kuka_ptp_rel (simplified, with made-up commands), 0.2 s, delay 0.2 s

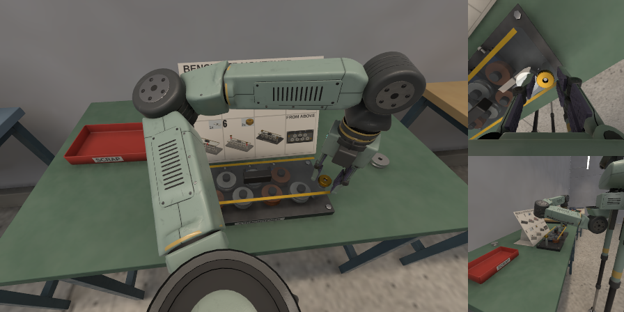R joints -18 104 69 124 67 99 -71, 474 -266 107, 0 0 -100, -63 -78 0, 38. Torso joints 618. Base. Head -7 49. Camera 234 -10 495, 66 -8 -75, -12 -99 0

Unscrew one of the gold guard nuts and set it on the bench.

PTP_REL {A1 -0.27, A2 0.31, A3 0.02, A4 0.05, A5 -0.23, A6 -0.36, A7 24.10}
